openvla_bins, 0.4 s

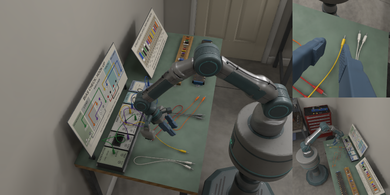R 136 181 1459, 62 66 43, -30 70 -65, 32. Base. Camera 1328, -5 -68 -73

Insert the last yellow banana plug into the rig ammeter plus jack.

155 162 128 102 159 91 90 128 128 128
